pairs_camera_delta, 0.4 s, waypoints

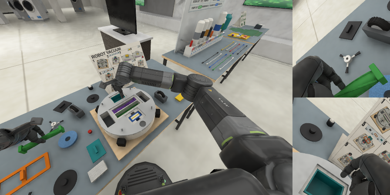R -172 -28 612, 0 66 75, -66 -56 50, 43, tips 15 7 125, 15 86 126, 6 44 68, -10 41 60, -22 39 55. L -488 188 458, 0 69 73, 64 56 -52, 11, tips 15 -27 124, 15 -63 126, 7 -45 63, -10 -42 56, -22 -41 51. Base. Head -11 46. Camera 1378, 1 -67 -75

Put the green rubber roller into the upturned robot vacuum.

R: position x=+147 y=-15 z=+16 grip=-3 thumb thumb_x=+0 thumb_y=+3 thumb_z=+0 index index_x=+0 index_y=-2 index_z=+0 middle middle_x=+0 middle_y=+0 middle_z=+7 ring ring_x=+0 ring_y=-1 ring_z=+6 little little_x=+0 little_y=+1 little_z=+4 | L: position x=+148 y=-75 z=+18 rotation rx=-2.1 ry=+0.8 rz=-1.1 grip=-11 thumb thumb_x=+2 thumb_y=-18 thumb_z=-6 index index_x=+3 index_y=+17 index_z=-6 middle middle_x=+0 middle_y=+0 middle_z=+0 ring ring_x=+0 ring_y=+0 ring_z=+0 little little_x=+0 little_y=+0 little_z=+0 | base forward=+0 left=+0 turn_left=+0.0
